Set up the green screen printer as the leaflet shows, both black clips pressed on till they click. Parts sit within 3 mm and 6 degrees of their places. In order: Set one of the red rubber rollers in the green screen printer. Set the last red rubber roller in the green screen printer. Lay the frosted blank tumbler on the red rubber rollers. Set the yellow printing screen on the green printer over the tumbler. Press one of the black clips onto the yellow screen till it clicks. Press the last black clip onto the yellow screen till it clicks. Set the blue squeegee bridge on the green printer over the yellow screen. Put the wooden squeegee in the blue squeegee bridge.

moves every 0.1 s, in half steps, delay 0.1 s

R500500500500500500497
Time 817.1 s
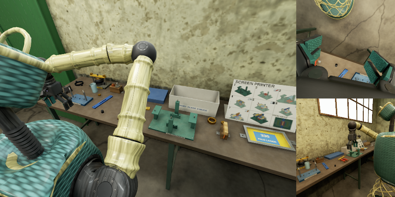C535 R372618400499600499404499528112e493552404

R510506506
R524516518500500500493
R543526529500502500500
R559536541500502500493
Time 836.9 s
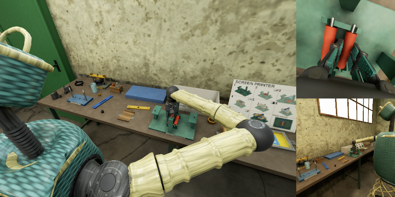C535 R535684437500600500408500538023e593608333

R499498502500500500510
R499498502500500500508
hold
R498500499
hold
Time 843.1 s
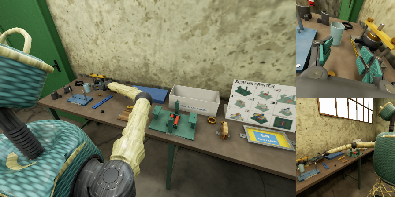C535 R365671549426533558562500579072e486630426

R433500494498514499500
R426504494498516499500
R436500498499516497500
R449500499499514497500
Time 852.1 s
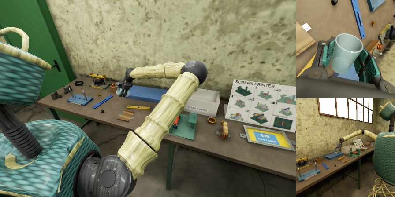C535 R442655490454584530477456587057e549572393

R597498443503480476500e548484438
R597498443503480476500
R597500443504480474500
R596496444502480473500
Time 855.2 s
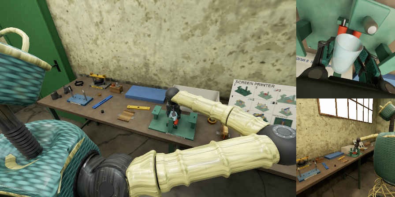C535 R539669432513594531408500538057e595595314

hold
R498512499
R499524497
R501524498
R500520500
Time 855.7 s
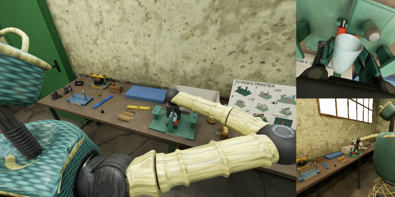C535 R539672432513594531408500538057e595595314

R498516499
R498514499
hold
hold
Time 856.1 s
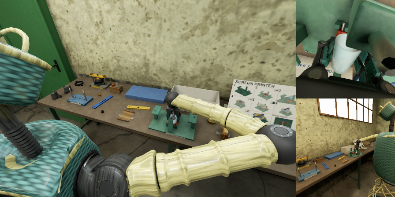C535 R539676432513594531408500538057e595596315

hold
R497500501500500500513
hold
hold
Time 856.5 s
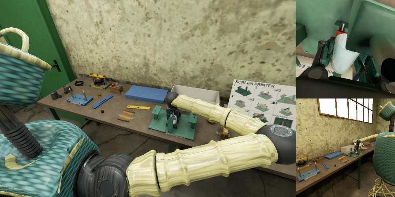C535 R539676432513594531408500538062e595596315

hold
hold
hold
R498478499
R498452499
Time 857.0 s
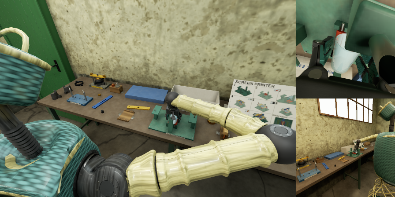C535 R539676432513594531408500538070e595596315

R498428499
R500412500
R500406500
R498412499
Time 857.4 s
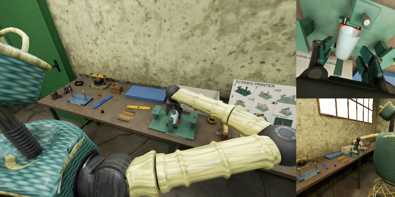C535 R539662432513594531408500538070e595594312

R499426502
R499440502
R500458500
R498472499
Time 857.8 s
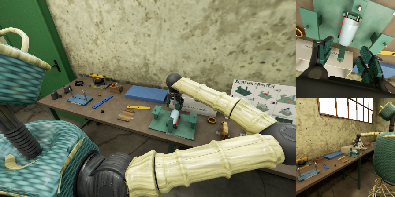C535 R539644432513594531408500538070e594589310

R497486501
hold
hold
hold
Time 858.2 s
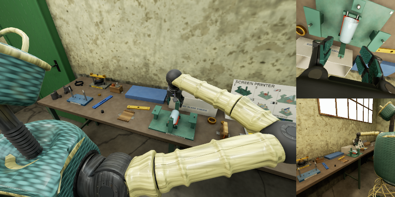C535 R539641432513594531408500538070e593588311

hold
B497500492
B491500477
R501496494 B484501461
R502496489 B479501448
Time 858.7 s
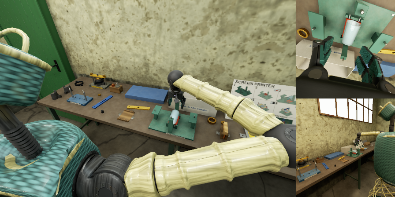C535 R545642424514594530409500543070e593588295

B476501440
R498498499 B474502434
B472502431
B473502436
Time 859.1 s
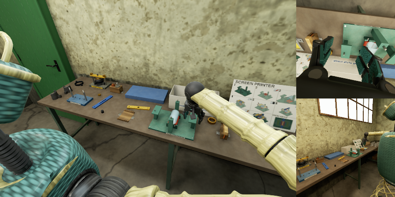C535 R562642390519594528418500557070e589588259

B476501443
B480501452
B485501464
R494498506 B491500479
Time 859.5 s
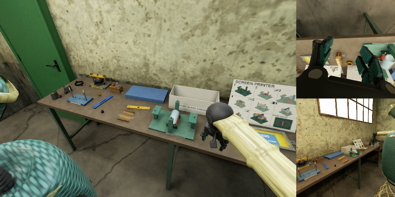C535 R574641350523594524429499571070e577589218

hold
R499504509
hold
hold
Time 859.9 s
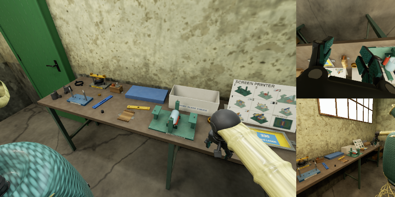C535 R575641344524594523432500573070e574588210

hold
hold
R499498502
hold
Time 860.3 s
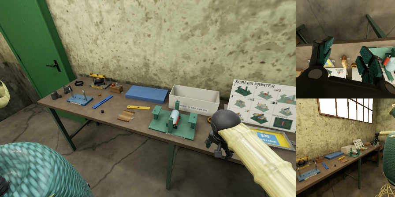C535 R575641343524594523432500573070e574588210

hold
hold
R517506511499506502497
R539512520500514504495
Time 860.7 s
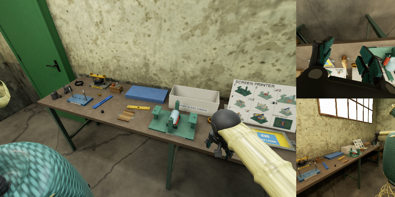C535 R575641343524594523432500574070e574588210

R564520530497522508500
R578526537499526509500
R587528542498530511497
R593530544498532511494
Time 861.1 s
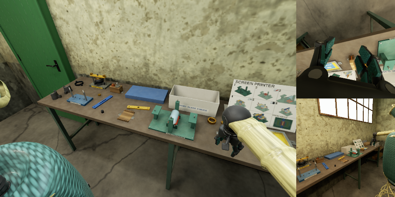C535 R590647350522596518446497584063e575583218

R594530546496532510500
R595530545499532509497
R595530545499532509500
R595530545498532511497
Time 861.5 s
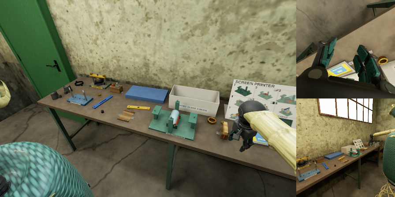C535 R614654361516598510472495596056e578576240

R595530547498532511500
R594530546497532508500
R595530545497534508497
R595532545499534509494
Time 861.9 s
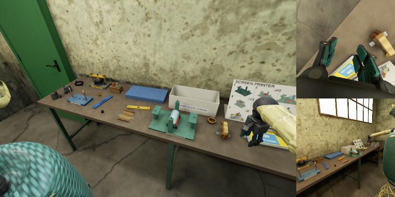C535 R633660370510599505493496600051e580577256

R593532544499532509500
R591530543497530508500
R582528539497528508500
R572526535499524506497
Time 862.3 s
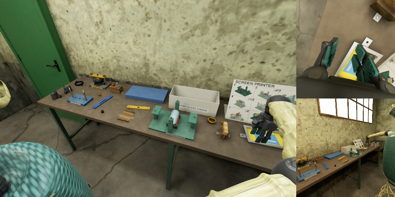C535 R654667379503600501517498598047e580586281

R557532526500520504500
R538542519499514502500
R521540511500508500500
R508530505
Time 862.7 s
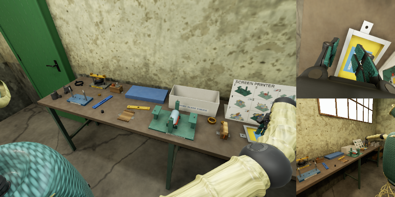C535 R665676385498600500531500595044e577603304

R502516501
hold
hold
hold
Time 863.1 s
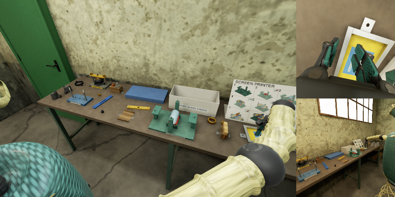C535 R665678385499600501531500595044e577604304

hold
hold
R498498499
hold
R498498499
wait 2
R498516499
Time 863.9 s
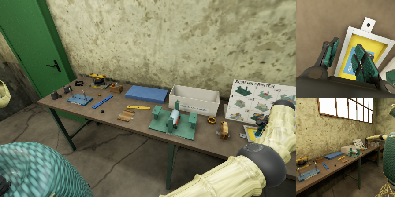C535 R665678385499600501531500595044e577604304

R498532499498500499500
R500540500
R499534502
R497526501
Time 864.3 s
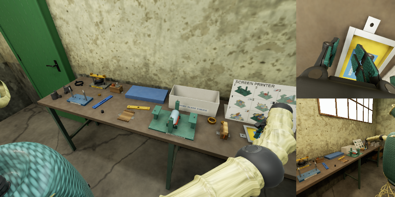C535 R666686384499600500531500595044e578608305

R498518499
R499508502
R499500502
R497498501500500500460
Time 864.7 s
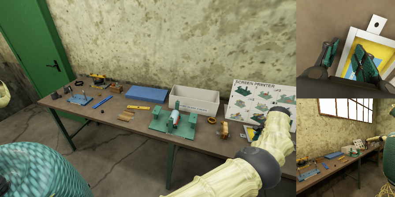C535 R665689384499600500531500595044e578610305

R498498499500500500460
R498498499500500500460
R500500500500500500476
hold
